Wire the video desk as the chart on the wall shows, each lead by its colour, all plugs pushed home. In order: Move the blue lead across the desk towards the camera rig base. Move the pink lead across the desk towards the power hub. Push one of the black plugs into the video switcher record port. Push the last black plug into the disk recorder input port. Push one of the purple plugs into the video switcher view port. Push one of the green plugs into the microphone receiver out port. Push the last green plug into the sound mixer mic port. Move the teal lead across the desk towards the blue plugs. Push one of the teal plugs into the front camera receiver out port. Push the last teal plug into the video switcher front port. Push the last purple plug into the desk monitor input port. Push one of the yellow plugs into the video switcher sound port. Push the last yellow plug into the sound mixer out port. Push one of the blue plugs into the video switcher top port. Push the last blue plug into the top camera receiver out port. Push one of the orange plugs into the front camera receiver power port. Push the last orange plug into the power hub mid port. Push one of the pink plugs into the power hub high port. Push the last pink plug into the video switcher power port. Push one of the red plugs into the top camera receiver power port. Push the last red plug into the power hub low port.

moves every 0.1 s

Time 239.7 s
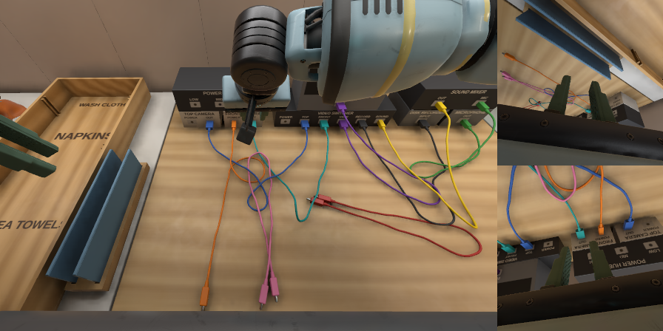C553 R507578341498587548400500497029e581519293 L431563296532594512466500594029e358534241 E500553

R557484482495496499503e558491479 L528511480500530497500
R557485482495496499500e556493475 L528512480500531497500
R558485482495496499500e554496471 L528511480500531498500
R558484482495496500500e552499467 L528510480499530498500
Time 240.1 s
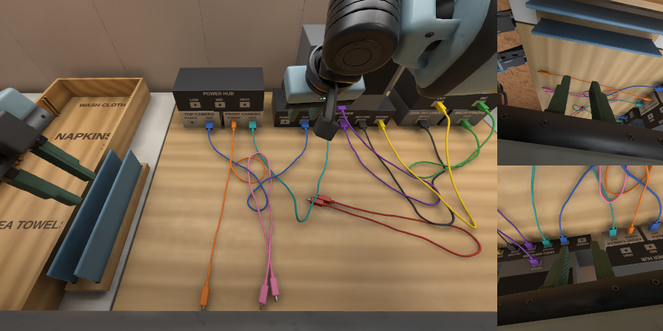C553 R532571333496590543400500491032e605516282 L443568287538593496512500599029e360535247 E500553

R558485482495496500500e549502464 L528511479499530497500
R558485481495496499500e544503462 L527511479499530497500
R557485481495496499500 L525511480499530498500
R558484482495496499500 L526511480498530498500
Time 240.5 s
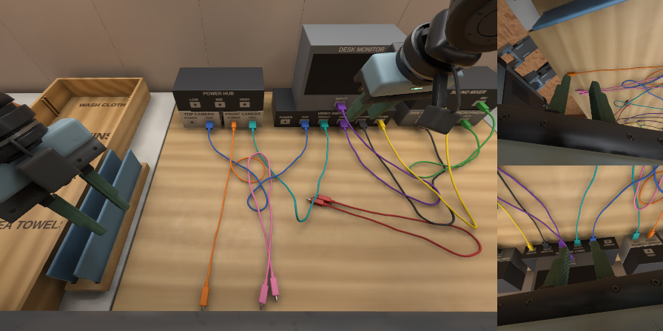C553 R556564325494593537401500485032e625518265 L455572278535591477555500583029e366537259 E500553

R558484482495496499500 L526511480498530498500
R558484482495496499500 L525511480498530498500e529504535
R557485482495496499500 L524511480498530499500e531505535
R553486483495497498500 L524511480497530499500e535507535
